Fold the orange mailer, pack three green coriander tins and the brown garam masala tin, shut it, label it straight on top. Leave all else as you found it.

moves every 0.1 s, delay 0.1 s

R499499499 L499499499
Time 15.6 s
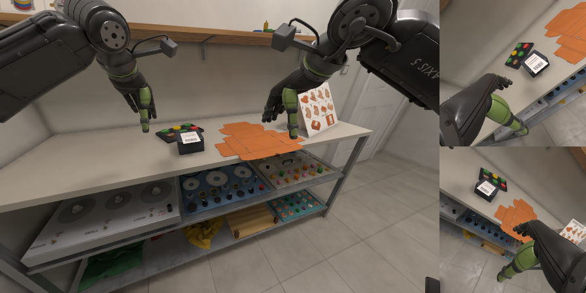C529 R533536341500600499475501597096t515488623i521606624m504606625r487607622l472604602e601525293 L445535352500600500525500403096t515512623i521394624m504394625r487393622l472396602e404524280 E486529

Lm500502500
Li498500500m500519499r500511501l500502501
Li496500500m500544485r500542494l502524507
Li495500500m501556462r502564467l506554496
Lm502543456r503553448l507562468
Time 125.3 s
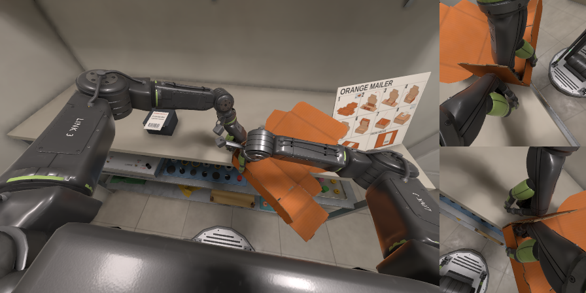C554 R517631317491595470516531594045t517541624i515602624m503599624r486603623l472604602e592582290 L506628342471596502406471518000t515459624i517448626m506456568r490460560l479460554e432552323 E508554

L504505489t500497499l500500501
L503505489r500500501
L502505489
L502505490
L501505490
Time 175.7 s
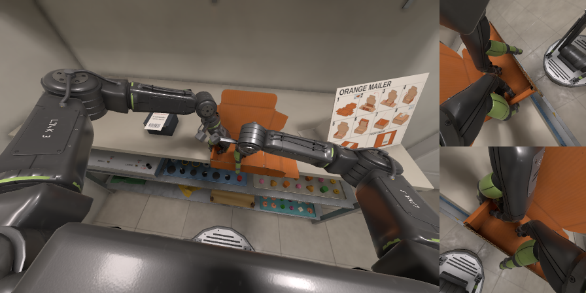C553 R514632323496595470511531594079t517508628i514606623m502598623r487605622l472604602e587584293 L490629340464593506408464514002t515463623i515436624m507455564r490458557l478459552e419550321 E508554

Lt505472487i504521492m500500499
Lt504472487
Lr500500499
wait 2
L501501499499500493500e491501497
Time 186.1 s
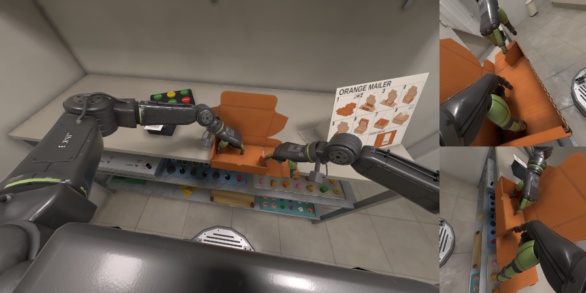C553 R550627318500600499423501563072t515488623i515606624m506544574r490540567l479539560e624573252 L508635342502600500400501506056t515504624i515408626m506456573r490459565l478461559e418564320 E508554

R478501493500497500500
R483501493500497500500
R491500496
R504499501
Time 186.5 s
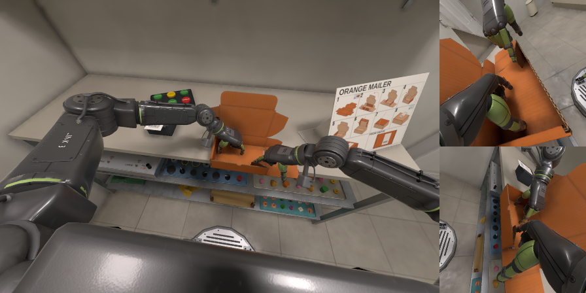C553 R542628315500600500421500561072t515488623i515607623m506544574r490540567l479539560e622576256 L508635342501600500400501506056t515504624i515408626m506456573r490459565l478461559e418564320 E508554

R519498505500501500500i501500500
R530497507500502500500
R535495507500502500500
R537494508
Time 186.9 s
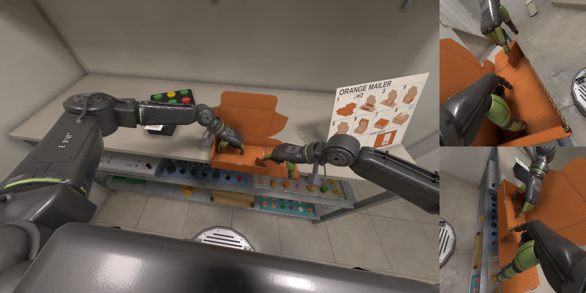C553 R551627316500600500422500562072t515488623i515606623m506544574r490540567l479539560e624574252 L508635342501600500400501506056t515504624i515408626m506456573r490459565l478461559e418564320 E508554

R536493510500501500500i500499500
R534495513
R532499519e502493499
R529502525
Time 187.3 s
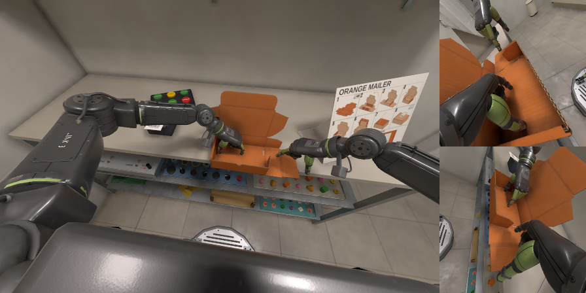C553 R566624321500600500423500563072t515488623i516605623m506544574r490540567l479539560e627569246 L508635342501600501400501506056t515504624i515408626m506456573r490459565l478461559e418564320 E508554

R525503529
R520503533
R515504535
R505505534
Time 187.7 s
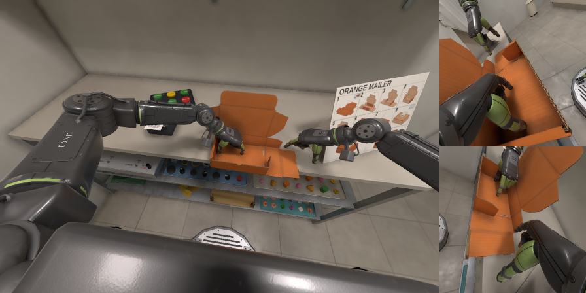C553 R576626334500600500423500563072t515488623i515605623m506544574r490540567l479539560e625569251 L508635342502600500400501506056t515504624i515408626m506456573r490459565l478461559e418564320 E508554

R492505531
R483503520
R481502501
R484501486
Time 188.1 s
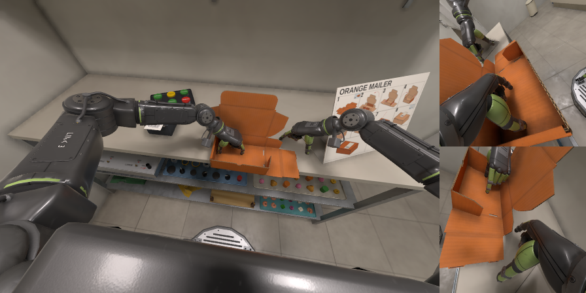C554 R573627344500600500423500563072t515488623i515605623m506544574r490540567l479539560e620573262 L508635342502600500400502506056t515504624i516408626m506456573r490459565l478461559e418564320 E508554

R489500479
R491500478
R489500479
R487500481
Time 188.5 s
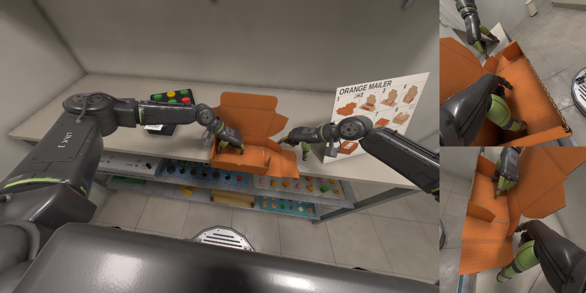C553 R568627336500600500423500564072t515488623i515606623m506544574r490540567l479539560e622573257 L508635342502600500400502506056t515504624i516408626m506456573r490459565l478461559e418564320 E508554

R484500483
R480500487
R478499492e498499505
R477499497i501499500
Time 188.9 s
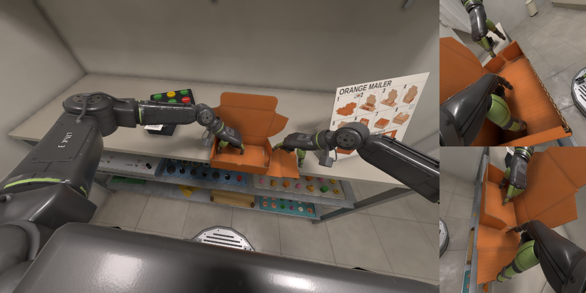C553 R561628329500600500423500564072t515488623i515605623m506544574r490540567l479539560e623572254 L508635342502600500400501506056t515504624i516408626m506456573r490459565l478461559e418564320 E508554

R476498502i501498501
R476498506i501497501
R478499510i501497501
R481500514i501497501
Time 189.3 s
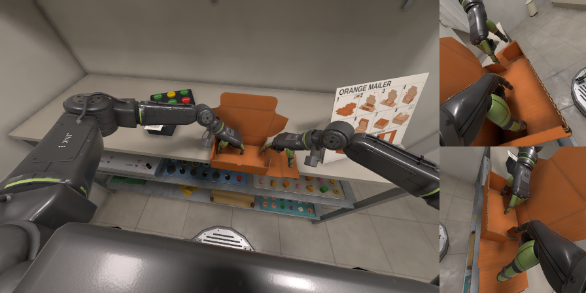C553 R551627329500600500423500563070t515488623i515601625m506544574r490540567l479539560e621574259 L508635342502600500400501506056t515504624i516408626m506456573r490459565l478461559e418564320 E508554

R483501516i501497501
R487500514i500498501
R494500507i500498500
R504499499
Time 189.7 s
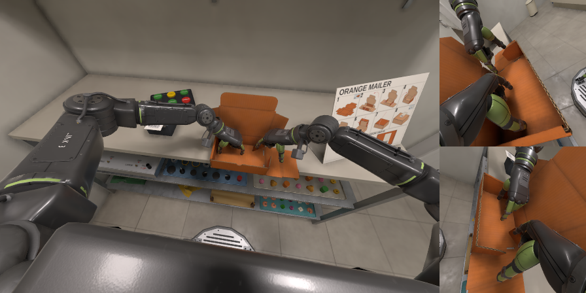C553 R545627335500600500423500563067t515488623i516597626m506544574r490540567l479539560e616577267 L508635342501600500400501506056t515504624i516408626m506456573r490459565l478461559e418564320 E508554

R515499492
R523498486i499501500
R528496483i499500500
R530495483i499505499
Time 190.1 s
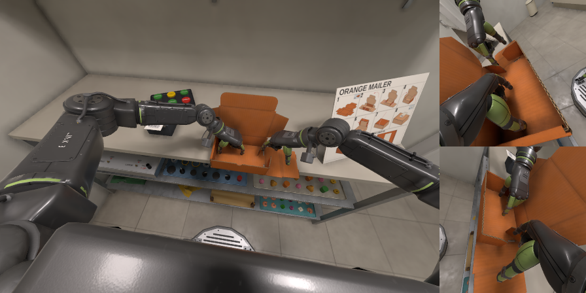C553 R552627330500600500423500563067t515488623i516596626m506544574r490540567l479539560e620575262 L508635342501600500400501506056t515504624i516408626m506456573r490459565l478461559e418564320 E508554

R531494484i500508498
R531494486i500509498
R532496489
R531499491
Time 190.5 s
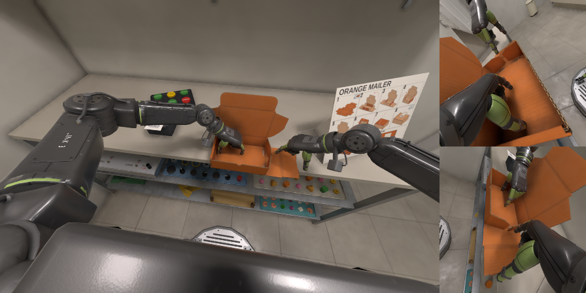C553 R565624324500600500423500563071t515488623i515605624m506544574r490540567l479539560e625570250 L508635342501600500400501506056t515504624i516408626m506456573r490459565l478461559e418564320 E508554

R527499492
R520499495
R509500498
hold
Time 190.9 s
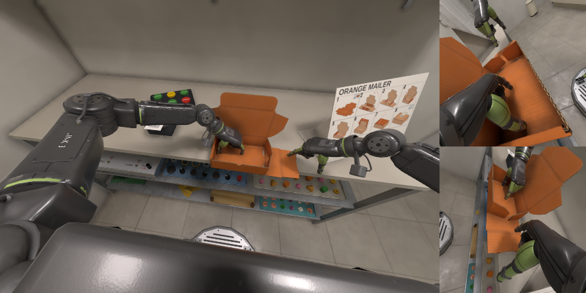C553 R576624321500600500423500564072t515488623i515606624m506544574r490540567l479539560e628566241 L508635342501600501400501506056t515504624i515408626m506456573r490459565l478461559e418564320 E508554

R499500501
hold
Rt500501501i500498501
R500500500501503502500t500512502i500482502
R502501499503509506500i500483502
R504501496504514511500t500514501i500486500
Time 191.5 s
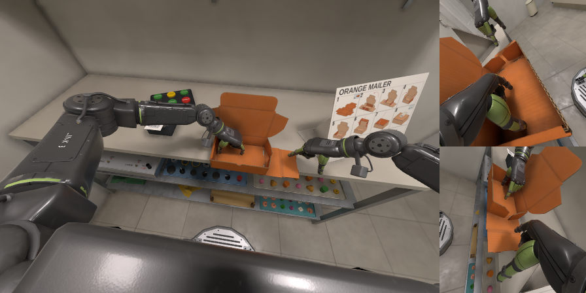C553 R576624320499600501424499565068t515489623i515601625m506544574r490540567l479539560e628565240 L508635342501600500400501506056t515504624i516408626m506456573r490459565l478461559e418564320 E508554

R505502494506518514500i500491499
R504502494507520516500i500489500
R504502494507520516500t500503498i500494500
R504502494506520515500t500509499i500495500
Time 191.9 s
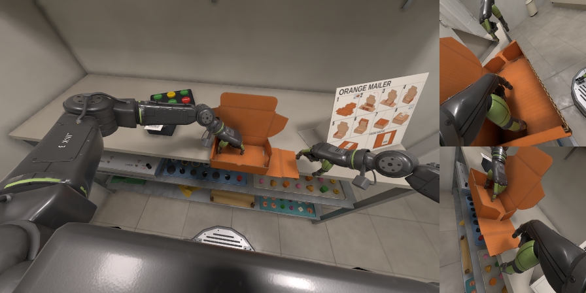C553 R577625318481598511445480581044t515504625i515583625m506544574r490540567l479539560e629560230 L508635342501600500400501506056t515504624i515408626m506456573r490459565l478461559e418564320 E508554

R503502494506520516500t500511500i500497500
R504503496506519513500t500503500i500496500
R504503497505515510500t500512499i501485498m500500498r500501498l500501498
R501501497504511509500t500503500i499500500m500500501r500501500l500501500
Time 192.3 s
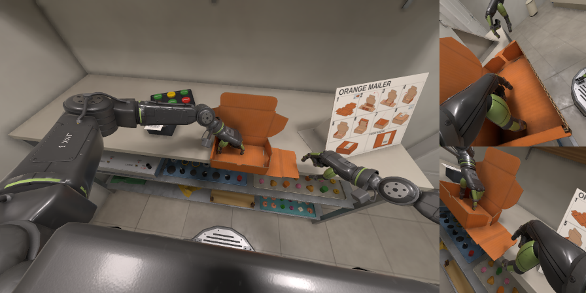C553 R578625316466590528477463590033t515513624i515577625m506544574r490540567l479539560e629555223 L508635342501600501400501506056t515504624i515408626m506456573r490459565l478461559e418564320 E508554

R501501497504510509500t499500500i500502500m500500501
R501502496505514511500t499499501i499508501m500500501
R501503495506518514500
R502503494506520515500
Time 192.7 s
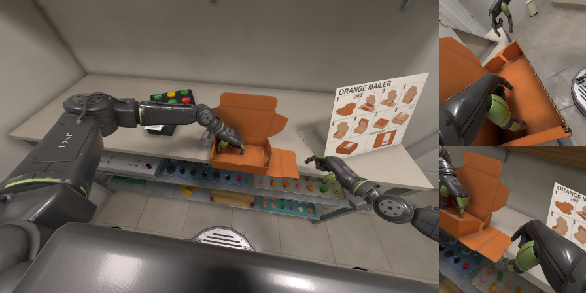C553 R579626314460582541500455590030t515515624i515576625m506544575r490541566l478540560e629554221 L508635342501600501400501506056t515504624i515408626m506456573r490459565l478461559e418564320 E508554

R502503494507520516500t500501500
R502503494507520516500
R502503495506520515500
R501503496505517512500
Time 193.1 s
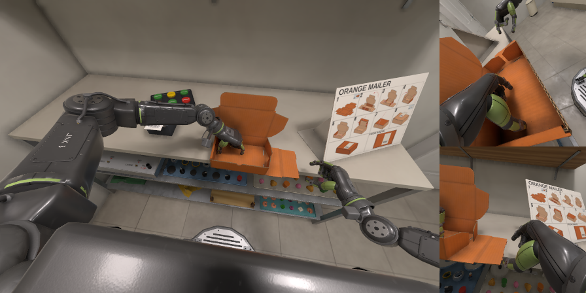C553 R580626312457567561537451579029t515517625i515577626m506544574r490541567l478540560e629558222 L508635342501600501400501506056t515504624i515408626m506456573r490459565l478461559e418564320 E508554

R501503497504512509500
R500501499502507505500
R500500501
hold
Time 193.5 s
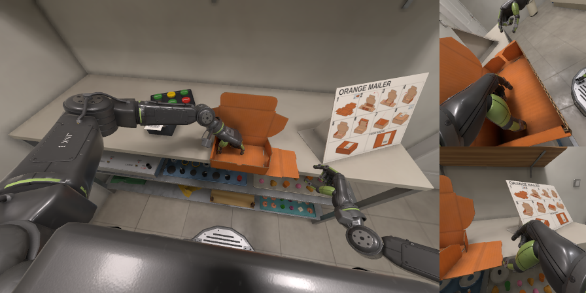C553 R581627310462557573558454567028t515517625i515577626m506544574r490541567l478540560e629563224 L508635342501600501400501506056t515504624i515408626m506456573r490459565l478461559e418564320 E508554

hold
hold
hold
R499500502e501498505
R499500504e500500505
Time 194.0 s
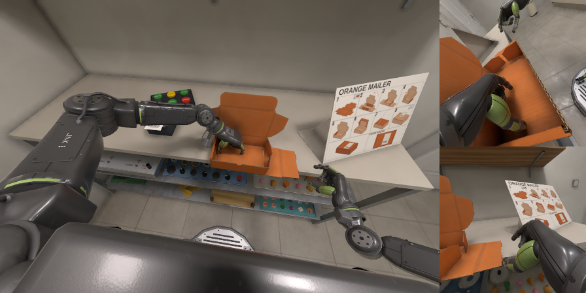C553 R581627310462557573558454567028t515517625i515577626m506544574r490541567l478540560e629563224 L508635342501600501400501506056t515504624i515408626m506456573r490459565l478461559e418564320 E508554

R500500505
hold
hold
hold
R498510505
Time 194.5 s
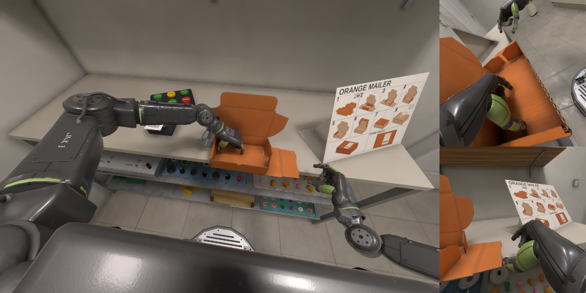C553 R581627311462557573558454567028t515517625i515577626m506544574r490541567l478540560e629563225 L508635342501600501400501506056t515504624i515408626m506456573r490459565l478461559e418564320 E508554

R496521508
R495525509
R495523510
R494515512500501500500
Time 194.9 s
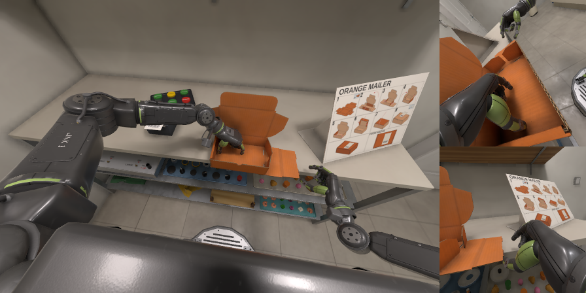C553 R580634313462557573558454567028t515517625i515577626m506544574r490541567l478540560e628569229 L508635342501600501400501506056t515504624i515408626m506456573r490459565l478461559e418564320 E508554

R493506514
R492500515499500501500
R493496514497499502500
R496491510493498505500
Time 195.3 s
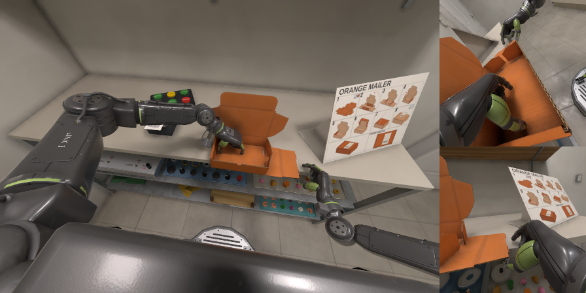C553 R578638318462557573559455567028t515517625i515577626m506544574r490541567l478540560e627575234 L508635342501600501400501506056t515504624i515408626m506456573r490459565l478461559e418564320 E508554

R499486507490497508500
R499487507489495508500
R498491508488491507500t501500499
R497495509489488507500t501501499
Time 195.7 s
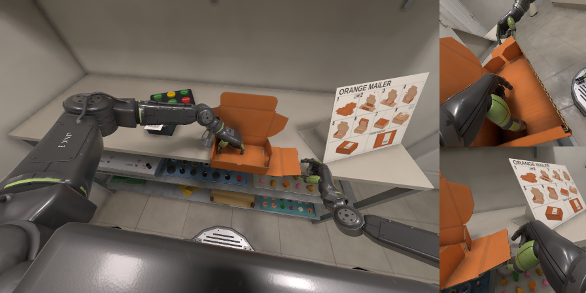C553 R576634321453561563559469574030t514516625i515577626m506544574r490541567l478540560e628569232 L508635342501600501400501506056t515504624i515408626m506456573r490459565l478461559e418564320 E508554

R497498510490486506500
R497500511490486505500
R496501511489486505500
R492501512490486503500t502501501
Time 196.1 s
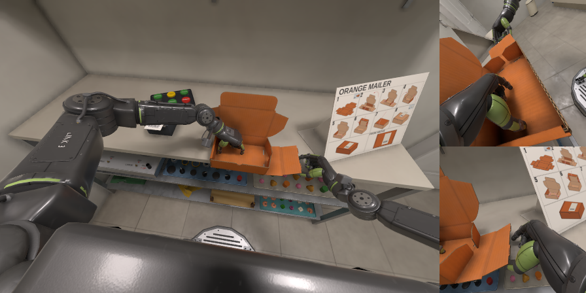C553 R574633324436564542545487588029t514516624i515577626m506544574r490541567l478540560e629565231 L508635342501600501400501506056t515504624i515408626m506456573r490459565l478461559e418564320 E508554

R488501514492486501500
R484502515495488498500t502501501
R483503516496490496500
R483503515497491496500t501501500
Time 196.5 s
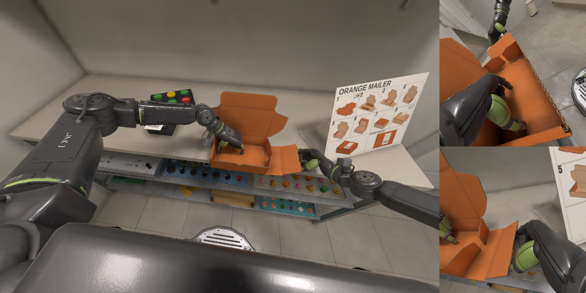C553 R569633328428566521527498596029t515516625i515577626m506544574r490541567l478540560e628564239 L508635342502600501400501506056t515504624i515408626m506456573r490459565l478461559e417564320 E508554

R483502513497493496500
R483501509498496497500
R483498506e495488521
R485494503e496486516
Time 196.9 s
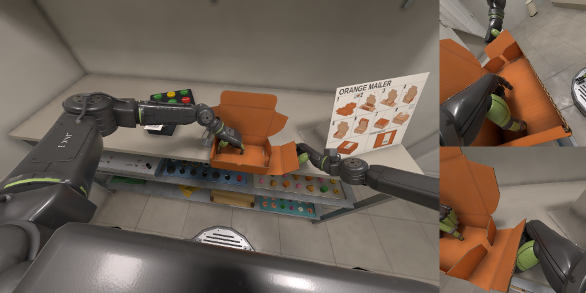C553 R562634333430570511516501599028t516517625i515577625m506544574r490541567l478540560e626559251 L508635342502600500400502506056t515504624i515408626m506456573r490459565l478461559e417564320 E508554

R487489502e497484512
R491492501
R495497501
Ri501499500
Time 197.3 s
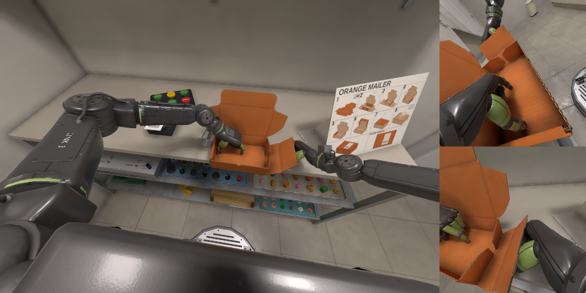C553 R558632333430571511516501599028t515517625i515577625m506544574r490541567l478540560e625554256 L508635342502600500400502506056t515504624i515408626m506456573r490459565l478461559e417564320 E508554

Rt501499500
R498499501
R495495502
R492490502
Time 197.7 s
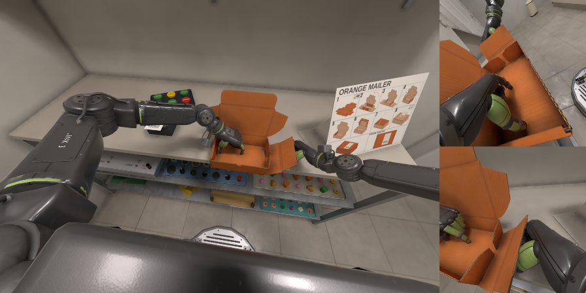C553 R558631333430571511516501599029t515517625i515577625m506544574r490541567l478540560e625554256 L508635342502600500400502506056t515504624i515408626m506456573r490459565l478461559e418564320 E508554

R489489502
R488489503
R488490503t501500499
R487491503
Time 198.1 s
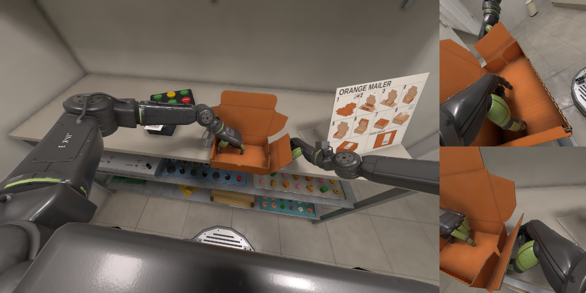C553 R554627334430571511516501599029t515516624i515577625m506544574r490541567l478540560e624549260 L508635342502600500400501506056t515504624i515408626m506456573r490459565l478461559e418564320 E508554

R486492503
R486494503
R490497502i500500499
Rt501499501
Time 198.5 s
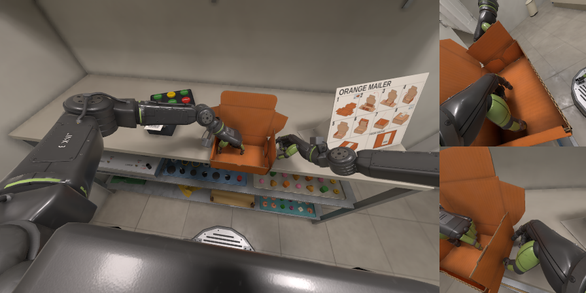C553 R549624335430571511516501599029t515517624i515577625m506544574r490541567l478540560e621545265 L508635342502600500400501506056t515504624i515408626m506456573r490459565l478461559e418564320 E508554

hold
hold
R495500497507504499500i500500501
R493499494513507496500
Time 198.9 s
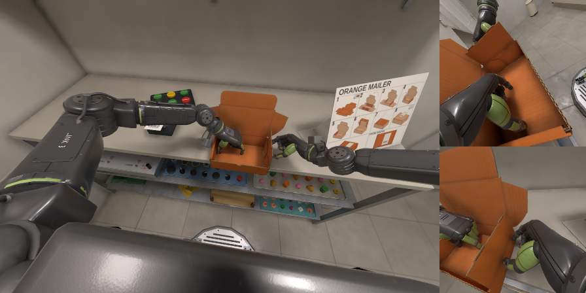C553 R548624335431571512517500599029t514516624i515577624m506544574r490541567l478540560e621544265 L508635342502600500400502506056t515504624i515408626m506456573r490459565l478461559e418564320 E508554

R491498492515506493500t504499501i500500501e503514497
R491497494515503490500t506498501e502516498
R491496495514501489500t508498501e503516497
R491496496513499488500t510497501e502517498
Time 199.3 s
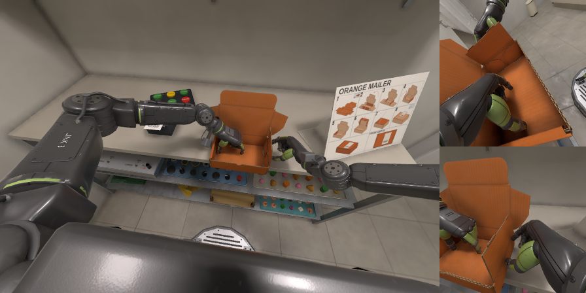C553 R547622333441574533522476595027t510518624i515577626m506544574r490541567l478540560e622549263 L507634342502600501400502506057t515504624i515409626m506456573r490459565l478461559e417564320 E508554

R491496496513498487500t511497501e501516497
R491496496513496487500t512497501e501517496
R490497497510492489500t512497501e502513494
R489498498507487489500e503510491
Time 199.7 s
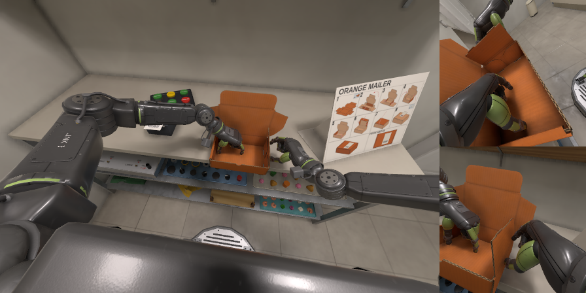C553 R546621332454577545511455589028t511517624i514578626m506544574r490541567l478540560e623556261 L507635342502600500400502506057t515504624i515409626m506456573r490459565l478461559e417564320 E508554

R489499499506485489500t512497500e503503494
R488499499506484490500t512497500
R487499498505484490500i502498500 L496515498
R488500498504484490500
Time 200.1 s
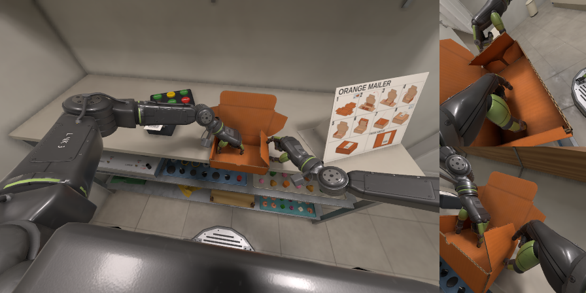C553 R544620332458580543486447583030t514515624i514578626m506544574r490541567l478540560e624557259 L507635342502600500400502506057t515505624i515409626m506456573r490459565l478461559e417564320 E508554

R489501498502483491500t512499500i503498500
R489502497500482493500
R490502497500481493500t508501500i501498500
R490503497499482494500t503507499i500494499m500500499r500500498l501500499
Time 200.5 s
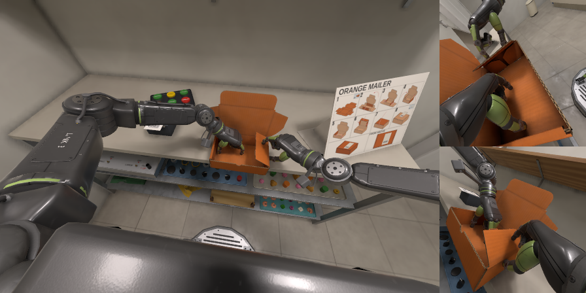C553 R541619332458583537459447574033t514513624i516577625m506544574r490541567l478540560e624554258 L507635342502600500400502506057t515504624i515409626m506456573r490459565l478461559e417564320 E508554

R491503497499483494500t502510499i500492499m500500497r500500497l500500497
R491504497499484494500
R493504498499485493500m500500497r500500497
R493504499499484493500m500500497r500500497l501501498 L496515499
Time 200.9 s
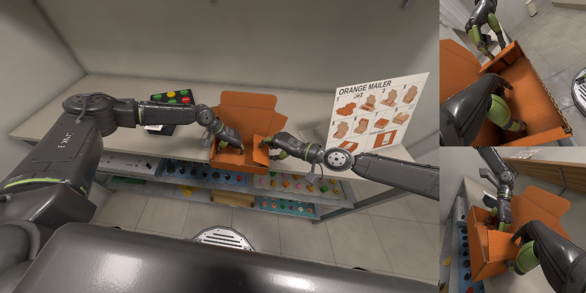C553 R539620331459587526437452561029t510514624i516572625m506544572r490541564l478540557e624560257 L508635342502600501400502506057t515504624i515408626m506456573r490459565l478461559e417564320 E508554

R492504500498484492500t505507500i500499500m500500497l501501498
R492504501497485490500t505506500i500501500m500500497r500500497l501501498
R492505502496486488500t505505500i500503500r500501498
R492506502496487487500t504505501m500501500r500501500l500499500
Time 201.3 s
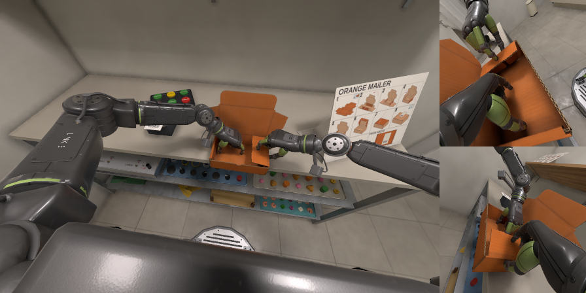C553 R538620330467593516419463545030t512512624i515571625m506544568r490541561l479541555e623565260 L507635342502600501400502506057t515504624i515408626m506456573r490459565l478461559e417564320 E508554

R493507502496488486500t503505501i500503501m500500502r500500501l500499501
R493508502495489486500r500500502
R494508503495490485500t502512499i500497500r500500501
R495509504495492484500t502516499i501493499m500500498r500501498l500501499
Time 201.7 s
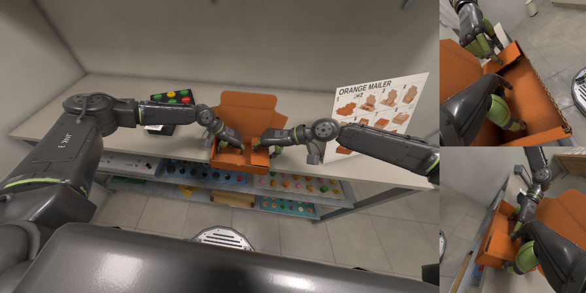C553 R536623330484599505407484532035t514509625i515575625m506544569r490541562l479540556e618561270 L508635342502600500400502506057t515504624i515408626m506456573r490459565l478461559e417564320 E508554

R497507504496495487500t501518498i501491498m500500497l500501498e486490521
R498504504t501518498r500500497e492492512
Rt500517498m500500497r499501497l500501498e497499504
Rt499513499i500501500m500500497l500501498 L496516498
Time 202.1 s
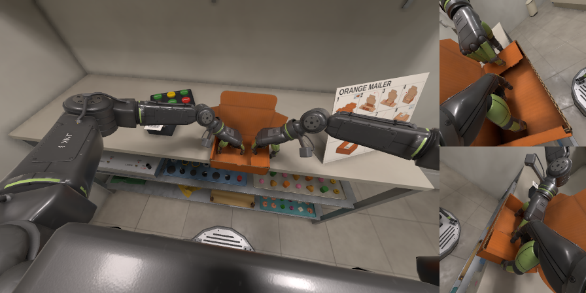C553 R536624331499600500403499526030t517511624i516568624m506544567r490542559l478541554e613556278 L508634342502600501400502506057t515504624i515409626m506456573r490459565l478461559e418563320 E508554

Rt499511500i500503501m500501498
Rt499508500i499505501m500501500l501499500 L496515499
Rt499508500i499506501m500500502r500499501l501499501
R499504503499497496500t499508500m500500503r500500502l501499502
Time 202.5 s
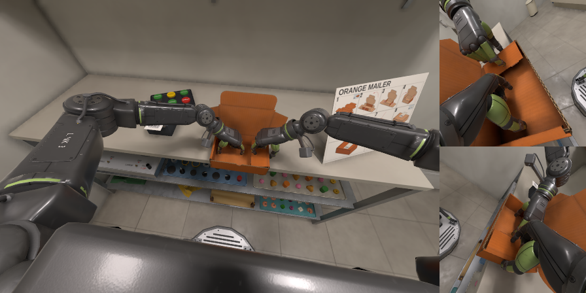C553 R536625331499600501403498526033t516510625i516571625m506545565r490543557l478541553e613557278 L508635342502600501400502506057t515504624i515408626m506456573r490459565l478461559e417564320 E508554

R502506504498494490500t499507500i500505501m500499505r500500503l501499504
R504508505497493486500t499506500i500505501m500500506r500499504l500499503
R504508505496494484500m500500506r500499503
R504508503496496483500t498503499i499503500m500500505l500500502
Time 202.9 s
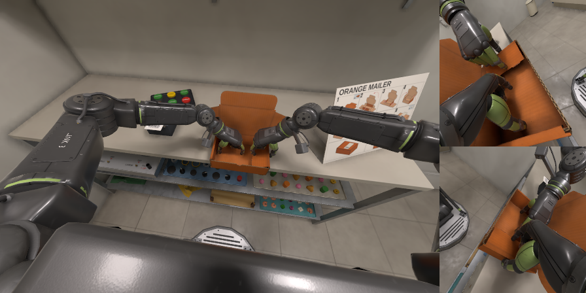C553 R538626332513599498402513518031t516514625i515577625m506544571r490541561l478540556e610555282 L508635342501600500400501506056t515503624i515408626m506456573r490459565l478461559e418564320 E508554

R504508502497498482500r500500502e480487519
R503506501499500487500t499500500r500500502e486489513
Rr500500502l500500502
R502501500500500499500r500500502 L497516498
